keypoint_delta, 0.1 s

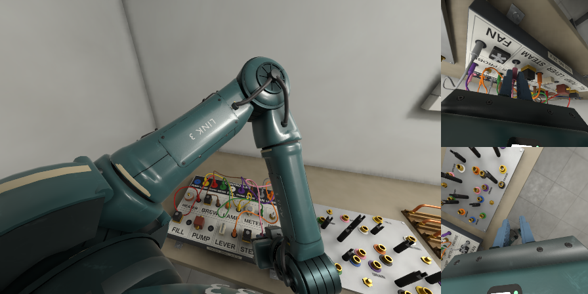R 381 353 9, 23 97 12, 44 1 -90, 22. L 123 460 202, -8 81 58, -99 0 -14, 11. Base. Head 40 34. Camera 539, 0 56 83, 100 0 0

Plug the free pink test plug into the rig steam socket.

R500500500 L500506499510498503489498500 B500500500
